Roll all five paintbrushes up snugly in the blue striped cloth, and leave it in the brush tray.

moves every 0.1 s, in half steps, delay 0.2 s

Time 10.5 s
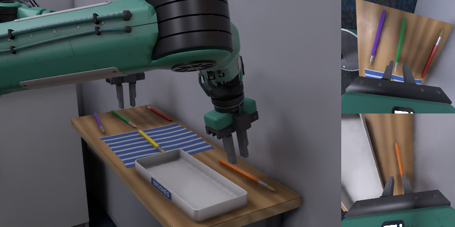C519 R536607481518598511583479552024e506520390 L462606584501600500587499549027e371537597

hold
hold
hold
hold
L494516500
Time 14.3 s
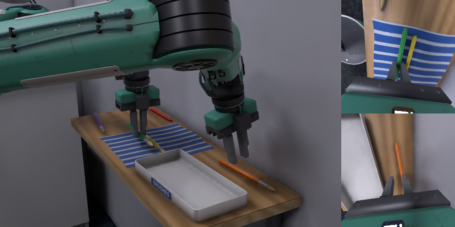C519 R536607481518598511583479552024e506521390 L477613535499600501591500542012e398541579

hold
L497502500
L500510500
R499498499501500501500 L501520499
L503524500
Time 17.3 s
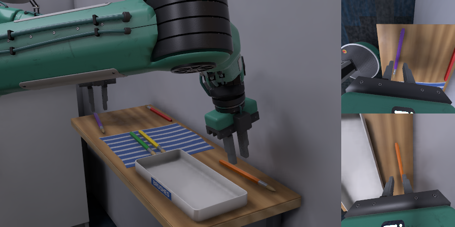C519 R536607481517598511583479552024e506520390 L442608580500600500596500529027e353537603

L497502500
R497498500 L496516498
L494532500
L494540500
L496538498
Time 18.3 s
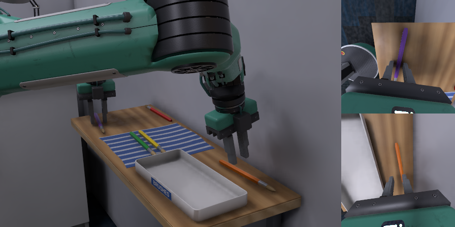C519 R536607481517598511583479552024e506520390 L442619580500600500596500529027e354543603

L497498500500500500481
hold
hold
hold
hold
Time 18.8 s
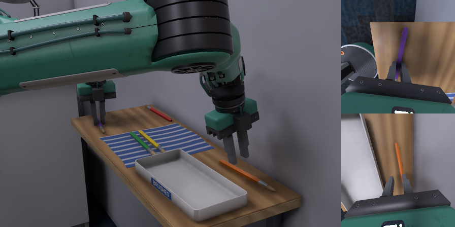C519 R536607481517598511583479552024e506520390 L442619580500600500596500529012e353543603

L499498499500500500496
L499496499e507494499
L500478497e503486500
L503460492e507484499
L518460470500498500500e527482494
L536472442500494500500
L550484421500492500500
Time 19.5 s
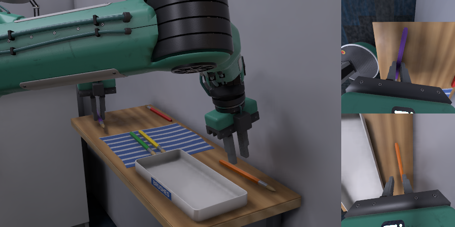C519 R536607481517598511583479552024e506520390 L443613577500600499596500529012e355539602

L556492413500492500500
L557498409500492500500
L557498409500490500500e585502462
L557496409500490500500e584498458
L556496410500492500500e584502452
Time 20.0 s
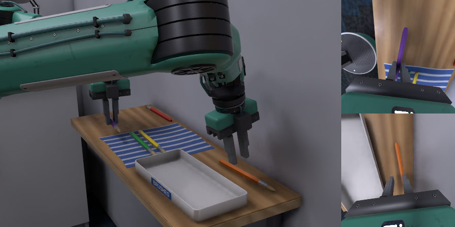C519 R536607481517598511583479552024e506521390 L458612555500600500593500537012e375540595

L550500418499494499500
L543502428499494499500
L531506445
L520506460
L509504478
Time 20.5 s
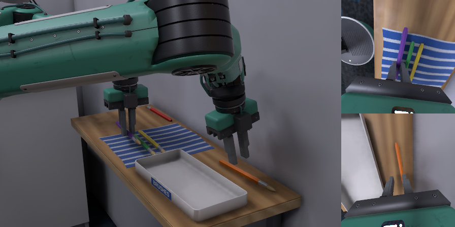C519 R536607481517598511583479552024e506521390 L470612534500600499591501542012e393541583

hold
hold
L496498501
hold
hold
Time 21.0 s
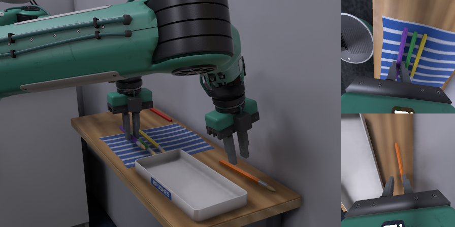C519 R536607481517598511583479552024e506521390 L472613532500600499591501542012e395542582

L499510499501500499500
R497498500499498499500 L499524499
L503526500503500500500
L510518505
L515510508e512502489
L517504509
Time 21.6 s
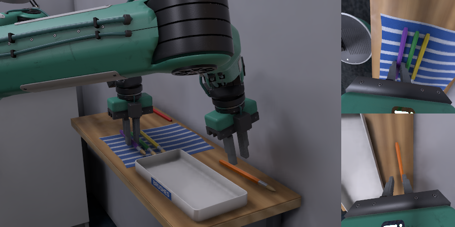C519 R536607481518598511582479553024e506521390 L473617532500600501591500542012e396545580

hold
L500500503499500499510
L499498501499500499507
hold
hold
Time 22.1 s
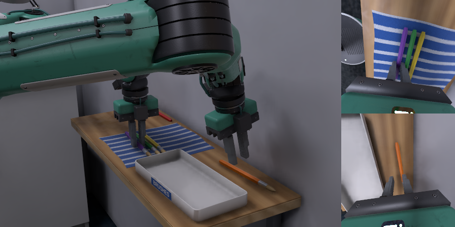C519 R536607481518598511582479553024e506521390 L476619533500600500591500542020e397544580

L497494500
L497476503
L498460513501500499505
L502460547505500493500
L508468582506498486500
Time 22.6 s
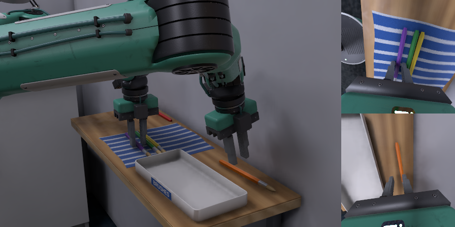C519 R536607481518598511582479553024e506521390 L476616533500600500591500542019e396542580

L510478608508496482500e456482535
L511484615509496481500
L511484615512496481500
L511482612511496482500
L511482615509496481500
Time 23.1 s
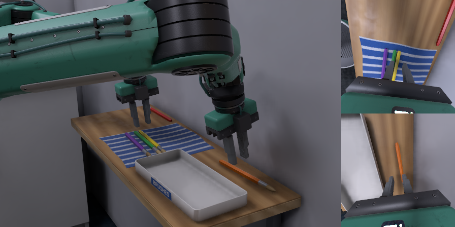C519 R536607481518598511582479553024e506521390 L479609557514599507589485544024e385538589

L511484615509496481500
L511488609511498482500e471500516
L510494599508498485500
L508500577505498490500
L504506554
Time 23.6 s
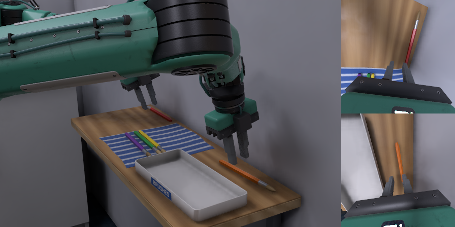C519 R536607481518598511582479553024e506521390 L483606587529594516583467544024e375538595

L503502527
hold
hold
hold
hold
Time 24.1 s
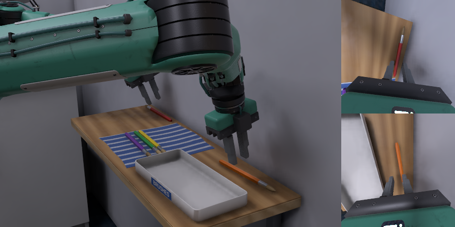C519 R536607481518598511582479553024e506521390 L484607597532593517582464545024e375540595

hold
L500514508501500499500
L501530518
L502540520501500499500
L505536517500500497500
L507532513
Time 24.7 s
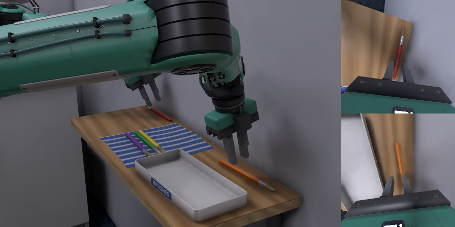C519 R536607481518598511582479553024e506521390 L484611599532593518582463544024e375543595

L505526509
L503514503
L499504501501500499484
L497504500
L497506500e510498496
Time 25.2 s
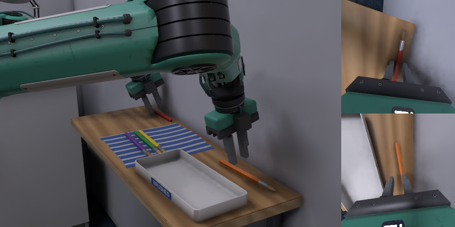C519 R536607481518598511582479553024e506521390 L486617602533593518582463544023e377547594

Le510498496
L496502498
L490486495
L484468485499500501500
L476458459497502506500
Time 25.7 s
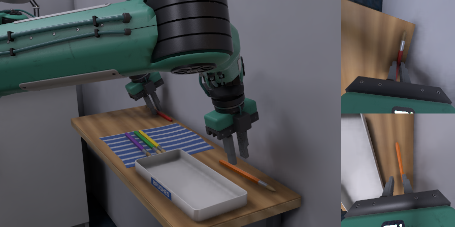C519 R536608481518598511582479553024e506521390 L486618602534592518581462544010e376545594

L472466428494502511500
L468482404492502515500
L469492393491502517500e522488491
L468498388491504517500e525488488
L468498388491504517500
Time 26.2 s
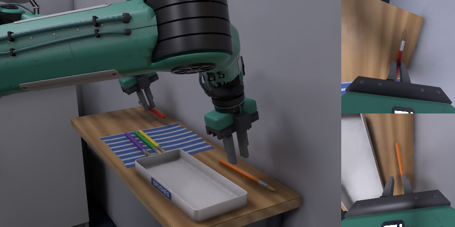C519 R536607481518598511582479553024e506521390 L479611586526596514585471544010e376540595

L468496388489504518500
L468500388491502519500
L469498387492502518500e539498478
L470498388491504517500e542496475
L474498398492504515500
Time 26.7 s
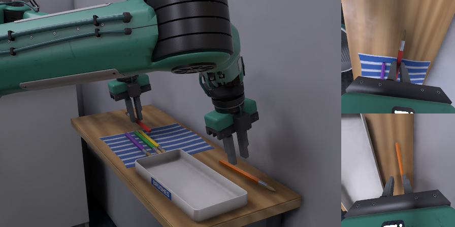C519 R536607481518598511582479553024e506521390 L471611556511599506589488543010e383539590

L484500412492502512500
L496504430
L506506451497500503500
L507504475
L503500492
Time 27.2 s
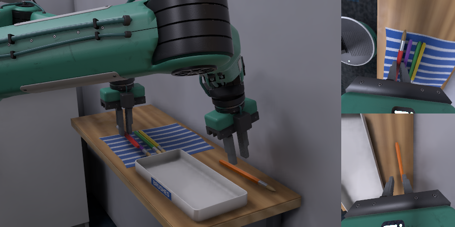C519 R536607481518598511582479553024e506521390 L468611533501600501591499542010e392540584

hold
L497498500
L497500500
R497498500500502500500 L497510497
L500520494
L506522497
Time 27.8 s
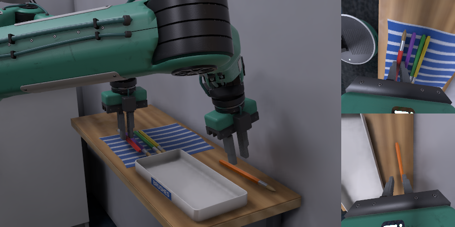C519 R536607481518598511582479553024e506521390 L469612531500600500591500542010e393541583

R499496501 L510518505
L514510509
L514502509
L510498505
L503498503500500500509
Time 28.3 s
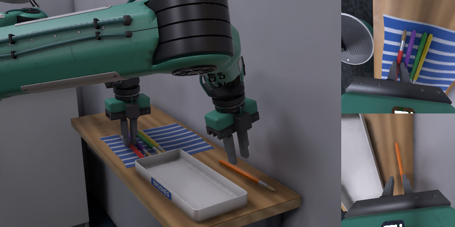C519 R536607481518598511583479552024e506521390 L471617531500600500591500542010e395544581

hold
hold
hold
L497496500500500500504
L494480505
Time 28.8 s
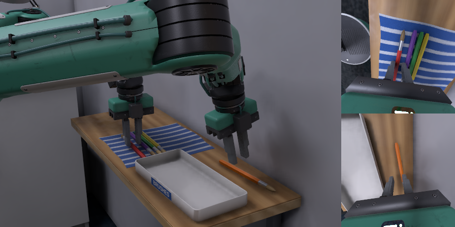C519 R536607481518598511583479552024e506521390 L472617532500600500591500542019e396544581

L487464515e488476511
L467462544
L449470572
L439478587
L438476590e420486549
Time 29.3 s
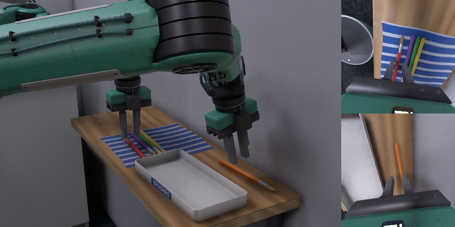C519 R536607481518598511583479552024e506520390 L468611538500600500591500542023e388539587

L437478588e416486545
L436478589500500500500e416488539
L437478588e421486532
L441480584
L455482566
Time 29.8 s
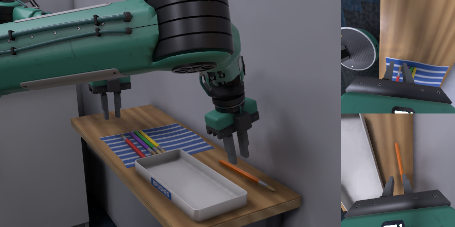C519 R536607481518598511583479552024e506521390 L452605562500600500591500542023e366535599

L467486547
L481492523
R499500499
hold
hold
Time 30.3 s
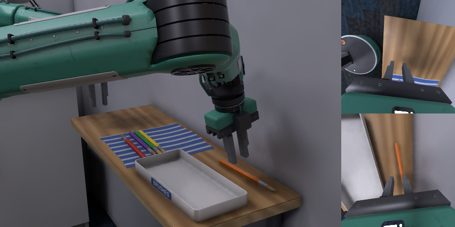C519 R536607481518598511583479552024e506521390 L444602575500600500591500542023e355535602

hold
R497498500503500500500
hold
hold
hold
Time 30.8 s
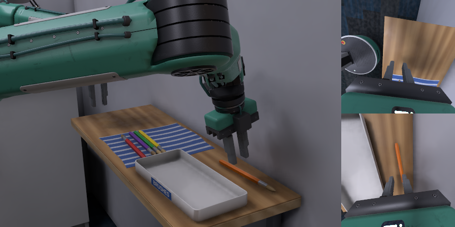C519 R536607481517598512583479552024e506521389 L444602575500600500591500542023e355535602

R497496497497500500500
hold
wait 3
R499500501
hold
hold
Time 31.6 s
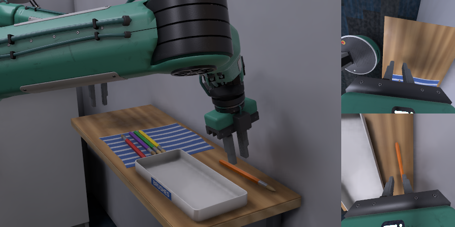C519 R536607481517598511583480552024e506521390 L444602575500600500591500542023e356535602

hold
R499496499501500499500
hold
hold
hold
hold
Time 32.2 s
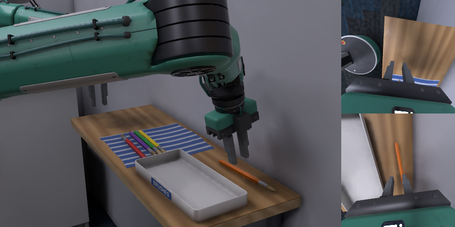C519 R536607481518598511583479552024e506521389 L444602575500600500591500542023e356535602

hold
hold
R496498498
R496498498499500501500
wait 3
R500498500501500499500
hold
hold
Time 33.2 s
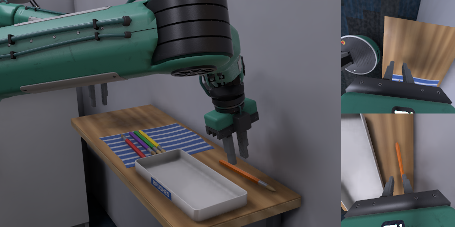C519 R536607481517598511583479552024e506521390 L444602575500600500591500542023e356535602

hold
hold
R499496499
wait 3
R497498500
R496498501499500499500
hold
hold
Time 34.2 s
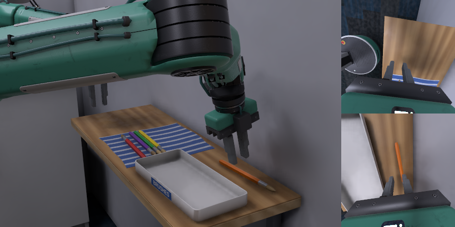C519 R536607481518598511583479552024e506521390 L444602575500600500591500542023e355535602

hold
R507514505
R515530508501500499500
R518538511
R517538509501498499500
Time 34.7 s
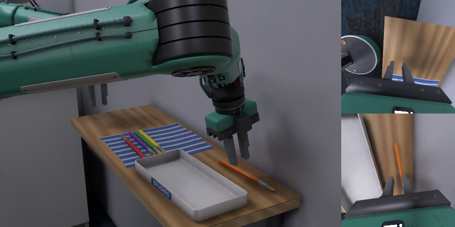C519 R538610482518598511583479552024e506523391 L444602575500600500591500542023e355535602

R511532506
R506526503501500499500
R501514501
R499506501500500500484
hold
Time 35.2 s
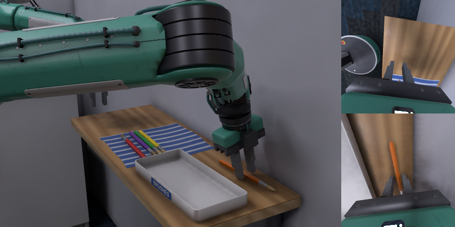C519 R541619484519597512582478552024e507527395 L444602575500600500591500542023e355535602

R497500500
hold
R496498498
R493482495
R487462495
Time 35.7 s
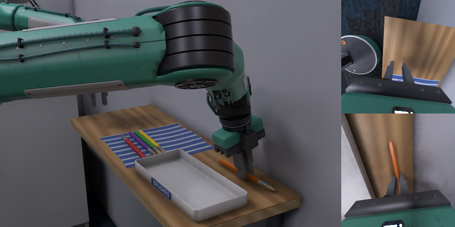C519 R541618484519597512582478553011e507527395 L444602575500600500591500542023e356535602

R474446502e496474496
R457446510500502503500e496468504 L497498500
R434464528497504506500
R415486543495506507500
R404498553495506507500
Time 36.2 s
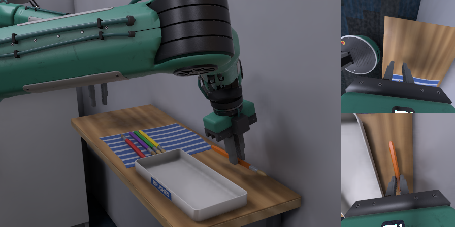C519 R532608486517598511583480552011e506521394 L444602575500600500591500542023e355535602

R403500554495504507500
R404500553497504508500e500492571
R404502553497506508500e497490576
R404502553497506508500
R403502554497504508500
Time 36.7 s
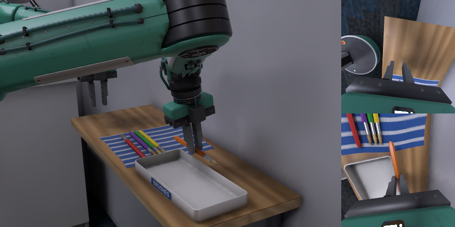C519 R507608501511599507587487548011e507518411 L444602575500600500591500542023e356535602

R403500551495504510500
R403500551494506508500
R404500553495506507500e482502584
R407502553497506508500e480506581
R417504552498504507500e479508574
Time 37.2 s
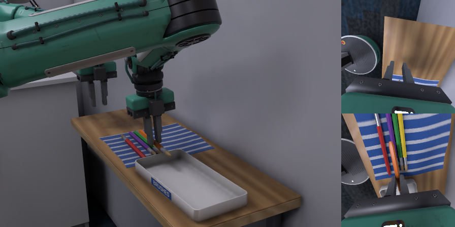C519 R482609515504600502590496544011e504518431 L444602575500600500591500542023e355535602

R432508547498502504500e477514570
R454510542500502503500e481514556
R472512534
R488506519
hold
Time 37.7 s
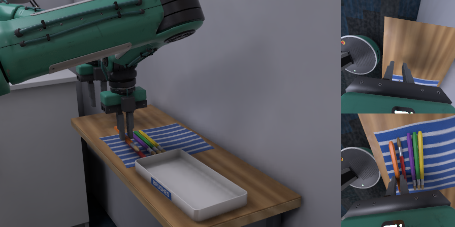C519 R467612528500600500591500542011e499520448 L444602575500600500591500542023e355535602

R500498497
R500498497
hold
hold
hold
R502498496
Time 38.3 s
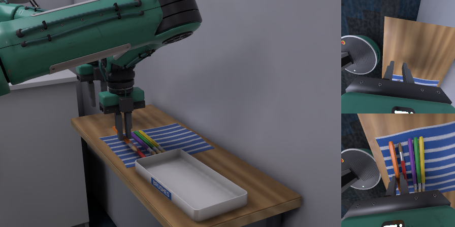C519 R466612529500600500591500542011e499521449 L444602575500600500591500542023e355535602

hold
hold
hold
R492508494
R485518492500498500500
R488524492
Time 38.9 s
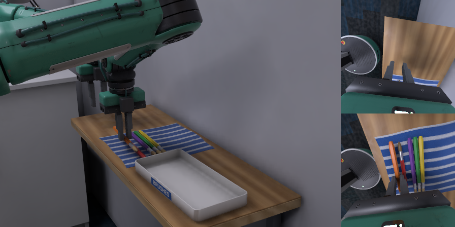C519 R466613528500600500591500542011e499521448 L444602575500600500591500542023e355535602

R497522497
R507514502
R517506506
R520500506
R517498506
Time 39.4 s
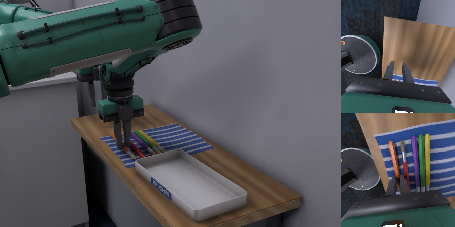C519 R467618528500600500591500542011e499524449 L444602575500600500591500542023e355535602

R510498505
R504500502500500500508
hold
hold
hold
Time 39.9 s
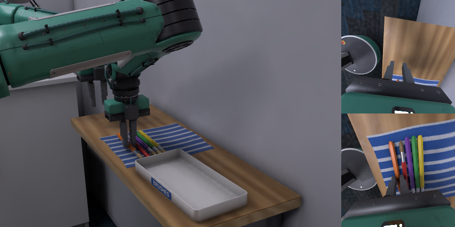C519 R469618530500600500591500542019e499525449 L444602575500600500591500542023e355535602

R499494499 L500498494500500500507
R499480499 L505504482
R499464493500500500511 L510510461
R500458476 L517518438
R502466455 L523522422
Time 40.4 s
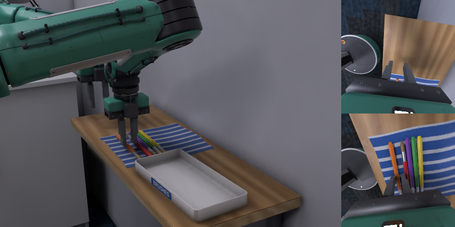C519 R469614529500600500591500542030e499523448 L445604572500600500591500542030e358535602

R503486429 L526528410e560512480
R504504412e519488439 L526528408
R502514417 L522528420
R500518435 L517528438
R497526462 L508532465
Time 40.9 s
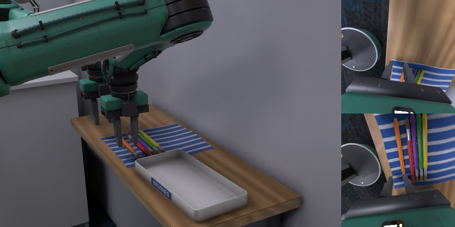C519 R470612512500600500591500542030e503518434 L451611550500600500591500542030e372538596

R498528480 L503530486
R497518494 L499520496
R499506499
hold
hold
